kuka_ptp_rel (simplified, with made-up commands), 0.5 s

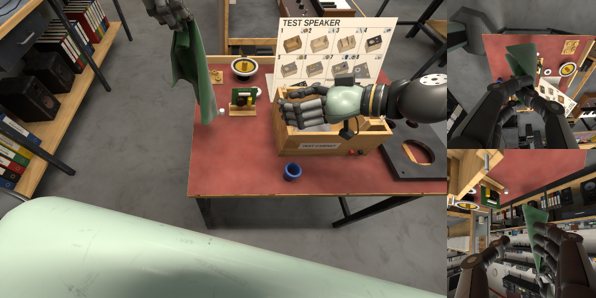R joints 109 67 -111 130 -22 8 0, 495 -63 1064, 30 81 -50, -94 35 0, 39, tips 0 -29 145, 23 28 147, 0 28 147, -23 28 146. L joints 151 39 -121 102 -76 47 -18, 502 197 1219, 13 -22 -97, 98 18 8, 0, tips 0 3 143, 23 10 141, 0 -12 149, -23 5 142. Torso joints 691. Base. Camera 121 15 1404, 52 12 -85, 23 -97 0

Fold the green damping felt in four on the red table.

R: GRIP(39.7)
